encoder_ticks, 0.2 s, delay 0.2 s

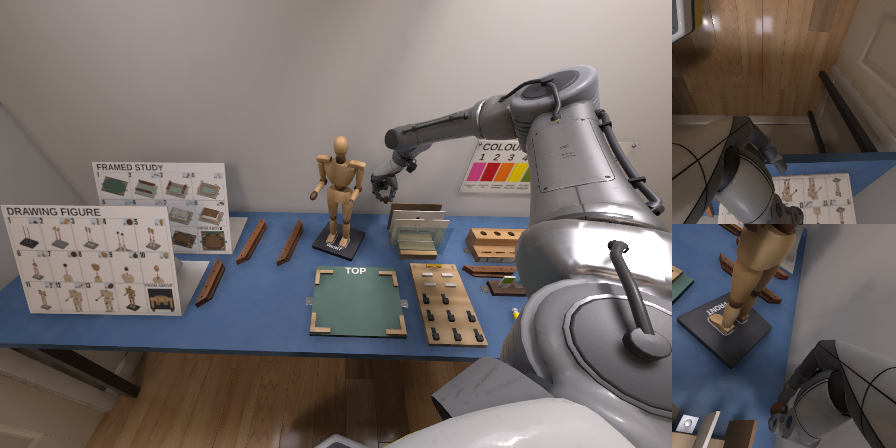R joints 86 74 -111 77 125 -40 -41, 673 -523 129, -12 -21 -97, 72 65 -24, 4, tips 16 37 134, 16 68 135, 7 47 70, -11 45 61. L joints -8 100 -57 130 -52 -43 -26, 431 453 137, 99 15 6, -10 26 96, 28, tips 14 -20 135, 16 -82 136, 7 -47 80, -11 -44 71. Torso joints 702. Base. Head -28 42. Camera 129 -38 648, 66 -34 -67, -46 -89 0
3031,2889,788,2925,3471,1591,1586,4,16,37,134,16,68,135,7,47,70,-11,45,61,1960,3185,1403,3524,1451,1555,1747,28,14,-20,135,16,-82,136,7,-47,80,-11,-44,71,702,0,0,2048,1733,2527

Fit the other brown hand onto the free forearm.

3214,3024,594,3249,3016,1727,2013,0,17,49,131,18,57,132,7,48,68,-11,46,60,1961,3189,1404,3527,1455,1555,1746,28,13,-21,134,16,-81,136,7,-47,80,-11,-44,71,700,0,0,2048,1735,2527
